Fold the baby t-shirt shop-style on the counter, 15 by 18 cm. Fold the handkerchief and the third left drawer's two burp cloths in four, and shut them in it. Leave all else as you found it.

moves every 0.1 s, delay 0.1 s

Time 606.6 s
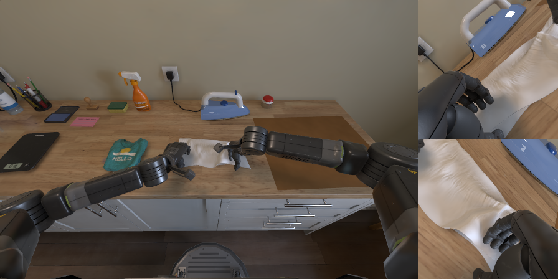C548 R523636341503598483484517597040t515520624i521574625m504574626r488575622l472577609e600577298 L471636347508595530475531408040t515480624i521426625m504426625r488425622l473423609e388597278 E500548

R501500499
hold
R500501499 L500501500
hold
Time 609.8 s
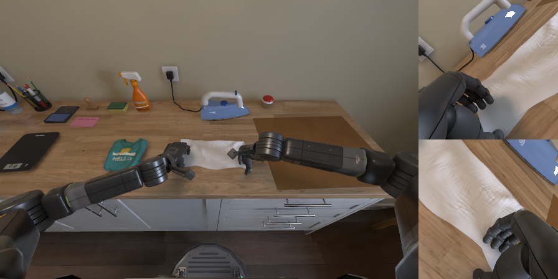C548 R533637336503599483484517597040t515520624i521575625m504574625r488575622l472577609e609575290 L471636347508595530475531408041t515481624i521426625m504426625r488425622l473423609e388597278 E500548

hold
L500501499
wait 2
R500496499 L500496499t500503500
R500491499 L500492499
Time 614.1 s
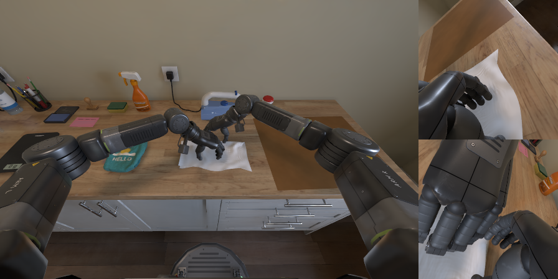C548 R504632368500600500401500515055t515512624i521582625m504582625r488582622l472585609e577577309 L499632344500600500400500492056t515489624i521418625m504418625r488418622l472416609e410579306 E500548

R494503499500496500500 L507502499500504500500
hold
R501499499500500500500 L500499499
hold
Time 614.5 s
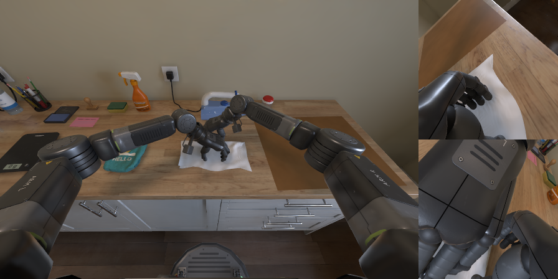C548 R501634369500600500400500510055t515512624i521582625m504582625r488582622l472585609e574578310 L502633344500600500400500498056t515489624i521418625m504418625r488418622l472416609e412580307 E500548

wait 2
R500500499 L500500499
R500504499 L500504499
R500509499 L500510499
R500512499 L499513500
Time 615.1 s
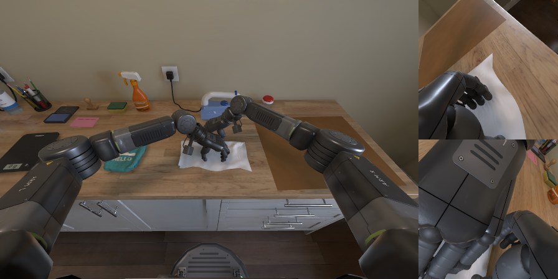C548 R502636369500600500400500510055t515512624i521582625m504582625r488582622l472585609e574579309 L502635344500600500400500497056t515489624i521418625m504418625r488418622l472416609e412581306 E500548

R500512499 L499513500
R500509499 L499509499
R499505499 L500505499
R500504498 L500504499
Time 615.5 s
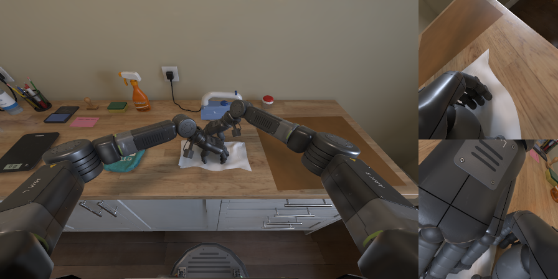C548 R501639369500600500400500510055t515511624i521582625m504581625r488582622l472585609e573581309 L502639345500600500400500497056t515489624i521418625m504418625r488418622l472416609e413583306 E500548

Ri500501500
R501503499m501502500 L500503499i500499501m500499501
hold
L499502499
Rt500500501
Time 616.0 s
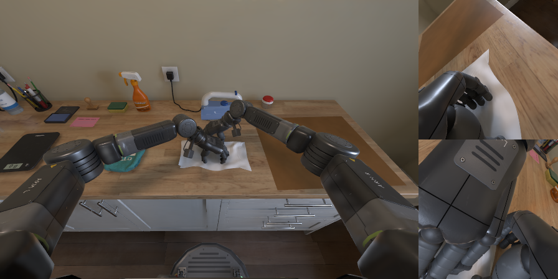C548 R501639369500600500400500510056t515511624i521582625m504582625r488582622l472585609e573581310 L502639345501600500400501497056t515489624i521418626m504418625r488418622l472416609e413583306 E500548

Rm500501501
Ri500502501
hold
Ri500501500 Lm501499500
Rt501500500
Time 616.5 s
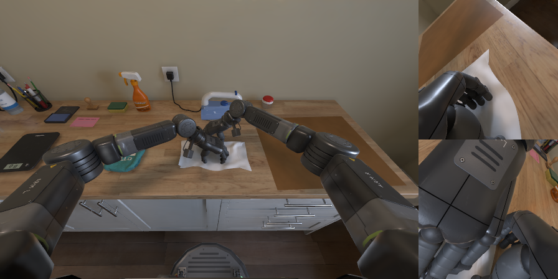C548 R501639369500600500400500510056t515511625i521582626m504582625r488582622l472585609e573581310 L502639345501600500400501497056t515489624i521418626m504418625r488418622l472416609e413583306 E500548

Rt500504500i500496500m500495500r500495500l500494500 Lt500494500i500505500m500505500r500505500l500505500
Lt500495500
R501503499i500495500m500495500r500495500l500494500 L500502499t500495500r500505500l500505500
Ri500495500m500495500r500495500l500494500 Lt500496500i500505500m500505500r500505500l500505500
R501502499t500504500i500495500m500495500r500495500l500494500 Lt500496500i500506500m500505500r500505500l500505500
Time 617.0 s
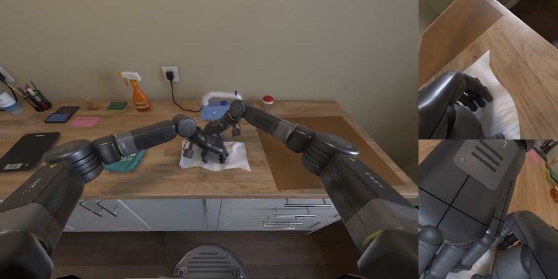C548 R501639369500600500400500510051t515513625i521579626m504578625r488578622l472579609e572581310 L502639345501600500400501497049t515485624i521421626m504422625r488422622l472421609e413583306 E500548

Ri500494500m500495500r500494500l500494500 Lt500496500i500506500m500505500r500505500l500505500
Rt500505500i500494500m500495500r500494500l500495500 Lt500496500i500506500m500505500r500506500l500505500
R501503498t500505500i500494500m500495500r500494500l500495500 Lt500496500i500507500m500505500r500506500l500505500
Rt500506500i500494500m500495500r500494500l500495500 Lt500495500i500507500m500505500r500506500l500505500
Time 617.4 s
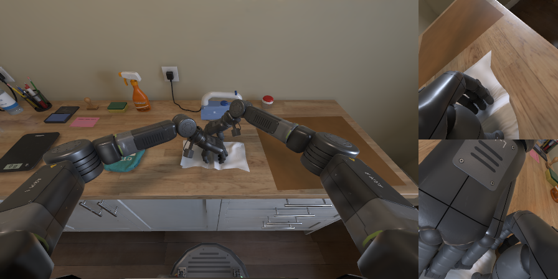C548 R501639369500600500400500510041t515516625i521572626m504571625r488570622l472571609e572580310 L502638345501600500400501497038t515481624i521427626m504429625r488430622l472428609e413583306 E500548

Rt500507500i500494500m500495500r500494500l500495500 Lt500495500i500507500m500505500r500506500l500505500
R501503499t500507500i500494500m500495500r500494500l500495500 Lt500495500i500507500m500505500r500506500l500505500
Rt500508500i500494500m500495500r500494500l500495500 Lt500495500i500507500m500505500r500506500l500505500
Rt500508500i500493500m500495500r500494500l500495500 Lt500495500i500507500m500505500r500506500l500505500
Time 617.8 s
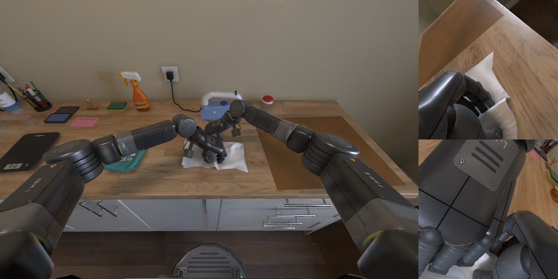C548 R501639369500600500400500510029t515521625i521566626m504565625r488562622l472564609e572580310 L502638345501600500400501497026t515476625i521435626m504435625r488438622l472434609e413583306 E500548

R501502499t500509499i500493500m500495500r500494500l500495500 Lt500495500i500507499m500505500r500506500l500505500
Rt500509499i500493500m500495500r500494500l500495500 Lt500494500i500507499m500505500r500506500l500505500
Rt500508499i500493499m500495500r500494499l501495500 Lt500494500i500507500m500505500r500506500l500505500
R501503499t500506500i500492500m500494500r500494499l501495500 Lt500494500m500505500r500506499l501505500
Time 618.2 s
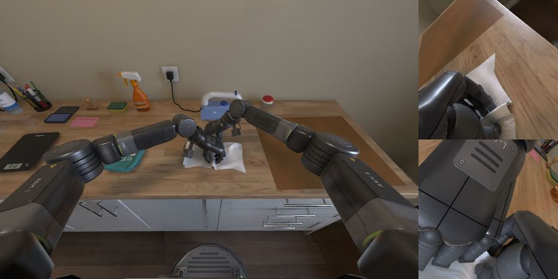C548 R501638369500600500400500510013t515530625i521558626m504559626r488555622l472558609e573580310 L502638345501600500400500497013t515470625i521443625m504441625r488445622l472441609e413583306 E500548

Rt500506500i500493500m500494500r500494500l500495500 Lt500493500i500507500m500506500r500506499l501505500
Rt500507499i500492498m500494499r500495500l500495500 Lt500497499i500502499m500506499r500506499l500505500
Rt500506499i500497499m500494499l500495500 L499502498m500507499r500504500l500505500
Rt500503499m500494499 Lm500507499l500505500
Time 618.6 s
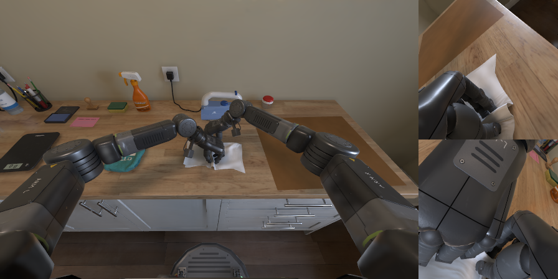C548 R501638369500600500400500510006t515532625i522552626m504553626r488548622l472552609e572581310 L502638345501600500400501497011t514471626i521445627m504446626r487451622l472447609e413583306 E500548

Rm500494499 Lm500507499
Rt500509498i499495499m500498499 L499503499t501489498i500505499m500502499
R502502499t500518495i499491497m500497498 Lt502481495i500510497m501503497
Rt501525492i499487495m500495497 Lt503473492i499514495m501505497
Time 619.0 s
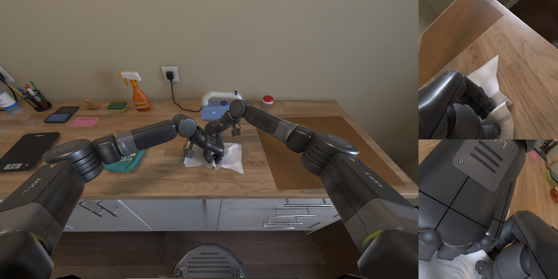C548 R501638369500600500400500510003t516533625i521551626m504551626r488547622l472549609e573580310 L502638345500600500400500497009t514471625i521445626m504449626r488453622l472451609e413583306 E500548

R502503499t502525490i499486494m500494496 L499502498t504473491i499514494m501507496
Rt502525491 L499502498
Rm501493497 Lt506475491i499515494
Rt501526490 Lm500507497r501504498
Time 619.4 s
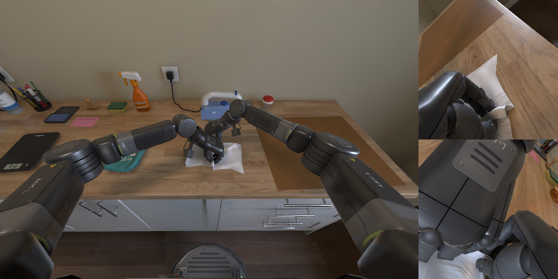C548 R501638369500600500400500510000t516535625i525549625m504550625r488547622l472549609e573580309 L502639345500600500400500497000t512464624i522449625m504449625r487451622l472451609e413583306 E500548

R501502499i494488495 L500502498
hold
hold
Ri497486494
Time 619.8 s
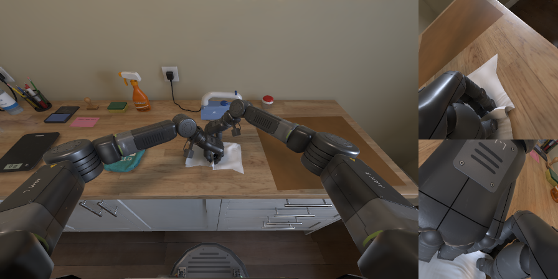C548 R501638369500600500400500510000t515536625i522551626m505550626r488547622l472549609e573580310 L502639345500600500400500497000t512464624i523449625m504449626r487451622l472451609e413583306 E500548

R501503500 L499503498
hold
hold
hold
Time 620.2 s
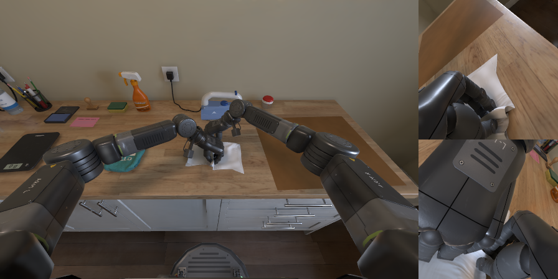C548 R501638369500600500400500510000t516536625i517552626m504549625r488547622l472549609e572580310 L502639345500600500400500497000t512464624i523449625m504449626r488452622l472451609e413583306 E500548

R501502499 L499502498
hold
hold
R501503499
hold
L500503498
R501502499
hold
L499502498t505478492
R501503499
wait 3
R501499499 L499499498
R501495499 L500494498
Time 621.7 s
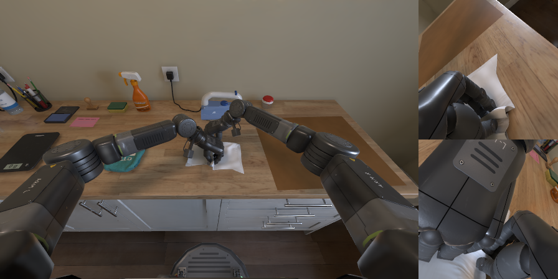C548 R501638369500600500400500510000t516536625i517552626m504549625r488547622l472549609e573580309 L502638345500600500400500497000t512464624i523449625m504449626r488452622l472451609e413583306 E500548

R501489499 L500489499
R501483499 L500483499m501508496
R500481499 L500482498
R500482499 L500483498
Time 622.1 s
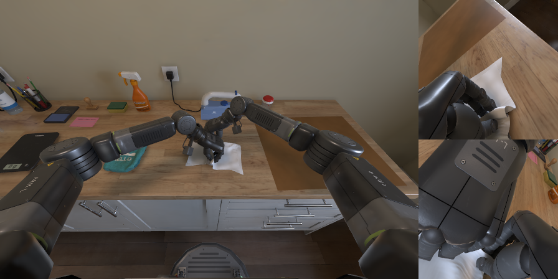C548 R501634368500600500400500510000t516536625i517552626m504549625r488547622l472549609e574579309 L502634345500600500400500497000t513464624i523449625m504449626r488452622l472451609e412581306 E500548

R500485499 L500485499
R501489499 L500488499
R500493499 L500493499
hold
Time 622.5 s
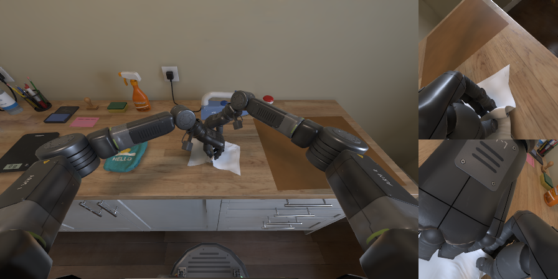C548 R502629368500600500400500510000t516536625i517552626m504549625r488547622l472549609e575577310 L502629345500600500400500498000t513464624i523449625m504449626r488452622l472451609e412579307 E500548

hold
hold
R500494499 L500494499
R500488499 L500488498
R501481499 L500481498
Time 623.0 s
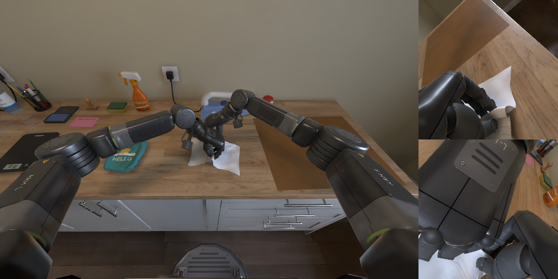C548 R501627368500600500400500510000t516536625i517552626m504549625r488547622l472549609e575575310 L502627345500600500400500497000t513464624i523449625m504449626r488452622l472451609e411578307 E500548

R501477499 L500476498
R500472499 L500471499
R500468499e502482504 L500468499e499483505
R500467499 L500467499e500482505
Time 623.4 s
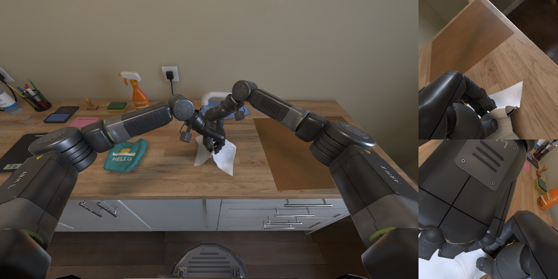C548 R501618368500600500400500510000t516536625i517552626m504549625r488547622l472549609e576572311 L502618345500600500400500497000t513464624i523449625m504449626r488452622l472451609e411574308 E500548

R500467499 L500467498e500483504
R500467499 L500468498e501484504
R500467499 L500467498
R500468498 L500467499
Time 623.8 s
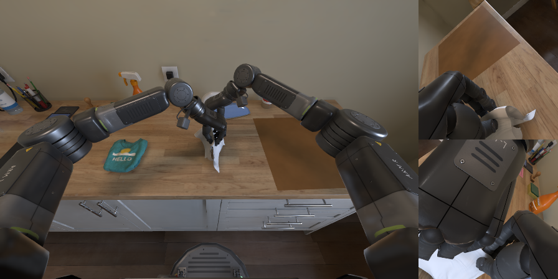C548 R501604368500600500400500510000t516536625i517552626m504549625r488547622l472549609e577564312 L502604345500600500400500497000t513464624i523449625m504449626r488452622l472451609e410566310 E500548

R500468498 L500467499
R500470499 L500470499
R500473499 L500473498
R500479499 L500479498
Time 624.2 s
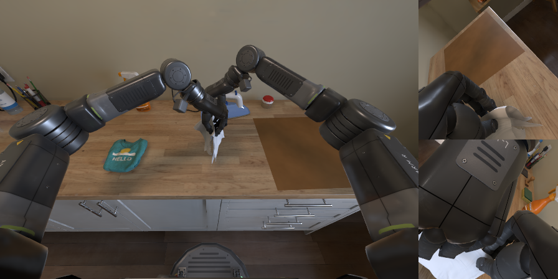C548 R501592368500600500400500510000t516536625i517552626m504549625r488547622l472549609e577558313 L502592345500600500400500497000t513464624i523449625m504449626r488452622l472451609e411560311 E500548

R500484499 L500484499
R500491499 L500491499
hold
hold
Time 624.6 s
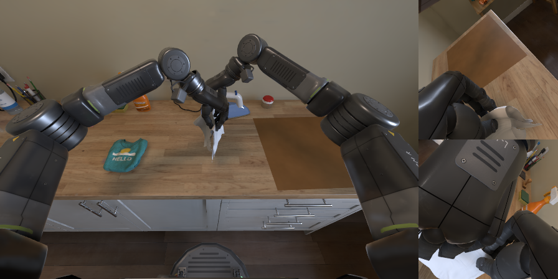C548 R502588368500600500400500510000t516536625i517552626m504549625r488547622l472549609e576556313 L502588345500600500400500497000t513464624i523449625m504449626r488452622l472451609e412558311 E500548

hold
hold
hold
L499499498
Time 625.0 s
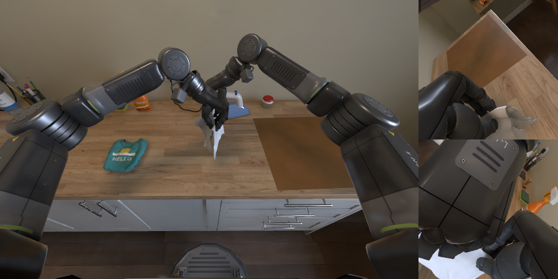C548 R501588368500600500400500510000t516536625i517552626m504549625r488547622l472549609e576556313 L502588345500600500400500497000t513464624i523449625m504449626r488452622l472451609e412558311 E500548

hold
hold
hold
hold
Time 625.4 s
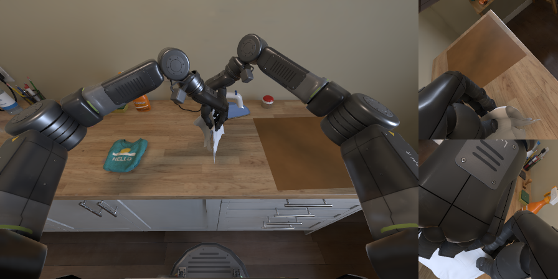C548 R501588368500600500400500510000t516536625i517552626m504549625r488547622l472549609e576556313 L502588344500600500400500497000t513464624i523449625m504449626r488452622l472451609e411558311 E500548

hold
hold
hold
R500500498498500500500 L500499497498500500500
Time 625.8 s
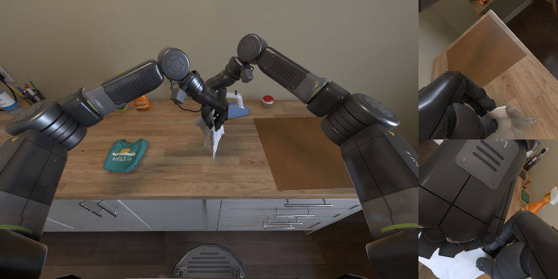C548 R501588368500600500400500510000t516536625i517552626m504549625r488547622l472549609e576556313 L502588344500600500400500497000t513464624i523449625m504449626r488452622l472451609e411558311 E500548

R500501496496500500500 L500498496496500500500
R500504495493500500500 L500498495493500500500
R500505494491500500500 L500497494490500500500
R500507492488500500500 L500497493488500500500
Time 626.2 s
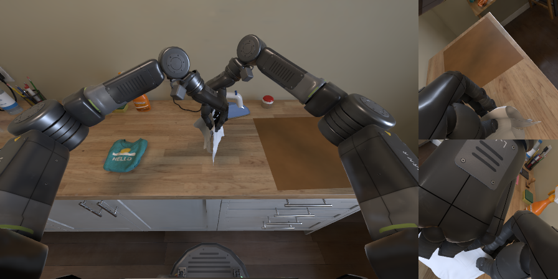C548 R502589367500600493400501510000t516536625i517552626m504549625r488547622l472549609e575557314 L502588343500600493400500497000t513464624i523449625m504449626r488452622l472451609e412558312 E500548

R500507491487500500500 L501496493487500500500
R500508490486500500500 L500496492486500500500e508499503
R500508489486500500500 L500496492486500500500
R500508488486500500500 L500497492486500500500
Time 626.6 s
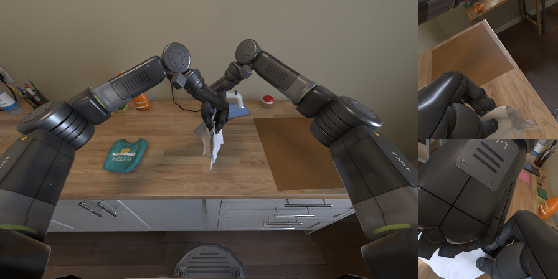C548 R502593362500596472400503509000t516536625i517552626m504549625r488547622l472549609e570559314 L502586339500596472400499498000t513464624i523449625m504449626r488452622l472451609e416559313 E500548

R500507488486500500500e489502502 L500497492486500500500
R500508488486500500500 L500497492486500501500
R500507487486500500500 L500497492487500500500
R500507487487500500500 L500497493487500500500
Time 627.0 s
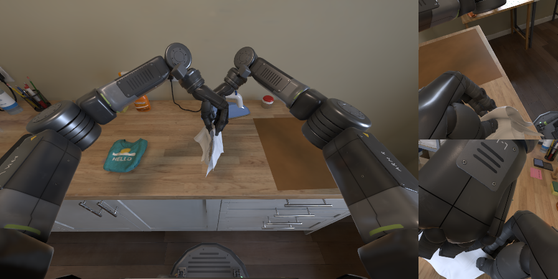C548 R501596357500589454400504509000t517536625i517552626m504549625r488547622l472549609e567561315 L502585336500589454400499498000t513464624i523449625m504449626r488452622l472451609e419561313 E500548

R500505489489500500500 L499498494488499500500
R499504490491500500500 L500498494491500501500
R500503492494500500500 L500498495494500500500
R500501495497500500500 L500498497497500500500
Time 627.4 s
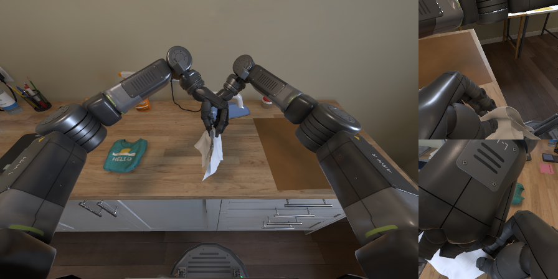C548 R501598353499582442400505508000t517536625i517552626m504549625r488547622l472549609e565564315 L502584334500582443400498498000t513464624i523449625m504449626r488452622l472451609e421562314 E500548

L500499498
hold
hold
hold
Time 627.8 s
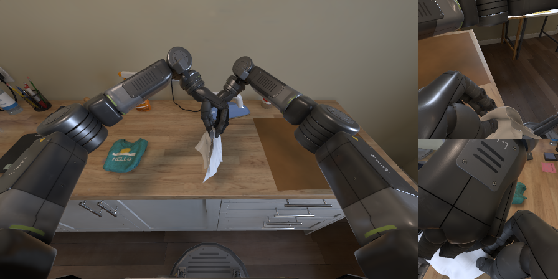C548 R501598353500581442400505508000t517536625i517552626m504549625r488547622l472549609e564564315 L502584333500581442400498498000t513464624i523449625m504449626r488452622l472451609e421563314 E500548

hold
hold
hold
hold
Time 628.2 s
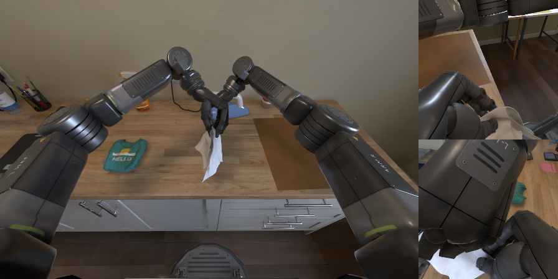C548 R501598353500581442400505508000t516536625i517552626m504549625r488547622l472549609e564564315 L502584334500581442400498498000t513464624i523449625m504449626r488452622l472451609e421563314 E500548

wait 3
Rt500517493i503489496m500500498r499504501l499504501
Rt499502498i504503500m499510500r499512501l499513501
Rt499490500i503515501m500518501r500516500l499520501
Rt498487500i501515499m500517500r500517499
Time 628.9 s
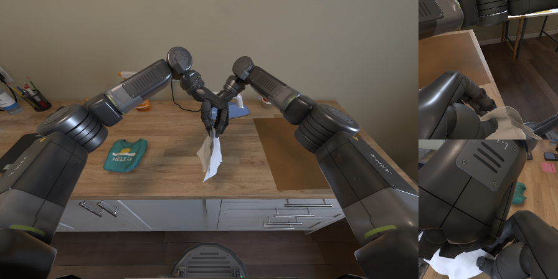C548 R501598353500581442400505508006t516536624i521556626m504558625r487558622l471561610e564564315 L502584334500581442400498498000t513464624i523449625m504449626r488452622l472451609e421562314 E500548

Ri500514499r501510499l501507499
Ri500505499m500503500r500506500l501504499
Rt500499500l501502499
hold
